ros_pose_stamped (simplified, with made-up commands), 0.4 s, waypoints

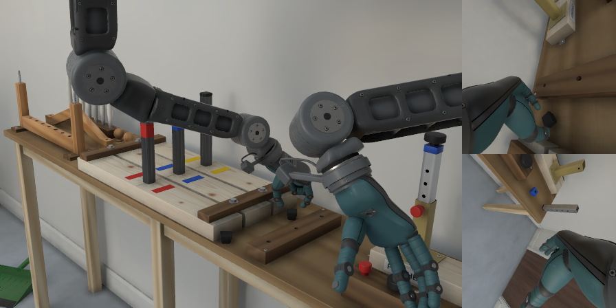R -235 -246 197, -76 -11 -64, 45 -79 -41, 96, tips 15 -12 123, 21 106 124, 4 106 125, -13 107 122. L 339 -53 44, 33 6 -94, -17 98 0, 23, tips 15 -20 124, 15 -73 125, 6 -44 74, -10 -40 66. Base. Camera -816 -216 565, 91 25 -33, 27 -96 1
right_pose: {position: {x: -0.2350, y: -0.2457, z: 0.1970}, orientation: {x: -0.849, y: -0.311, z: 0.417, w: 0.090}}
right_gripper: {position: 0.0960}
right_thumb: {thumb_x: 0.0150, thumb_y: -0.0121, thumb_z: 0.1231}
right_index: {index_x: 0.0211, index_y: 0.1057, index_z: 0.1242}
right_middle: {middle_x: 0.0040, middle_y: 0.1063, middle_z: 0.1253}
right_ring: {ring_x: -0.0125, ring_y: 0.1067, ring_z: 0.1216}
left_pose: {position: {x: 0.3393, y: -0.0532, z: 0.0439}, orientation: {x: -0.086, y: 0.982, z: 0.015, w: 0.168}}
left_gripper: {position: 0.0231}
left_thumb: {thumb_x: 0.0150, thumb_y: -0.0205, thumb_z: 0.1242}
left_index: {index_x: 0.0150, index_y: -0.0732, index_z: 0.1253}
left_middle: {middle_x: 0.0058, middle_y: -0.0440, middle_z: 0.0745}
left_ring: {ring_x: -0.0099, ring_y: -0.0400, ring_z: 0.0656}
base: {forward: 0.0000, left: 0.0000, turn_left: 0.000}

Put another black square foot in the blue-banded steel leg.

right_pose: {position: {x: -0.2348, y: -0.2457, z: 0.1969}, orientation: {x: -0.849, y: -0.311, z: 0.417, w: 0.090}}
right_thumb: {thumb_x: 0.0149, thumb_y: -0.0120, thumb_z: 0.1231}
right_index: {index_x: 0.0211, index_y: 0.1056, index_z: 0.1242}
left_pose: {position: {x: 0.3429, y: -0.0530, z: 0.0253}, orientation: {x: -0.086, y: 0.982, z: 0.015, w: 0.168}}
left_gripper: {position: 0.0228}
left_thumb: {thumb_x: 0.0149, thumb_y: -0.0208, thumb_z: 0.1242}
left_index: {index_x: 0.0149, index_y: -0.0728, index_z: 0.1253}
left_middle: {middle_x: 0.0062, middle_y: -0.0436, middle_z: 0.0738}
left_ring: {ring_x: -0.0099, ring_y: -0.0402, ring_z: 0.0653}
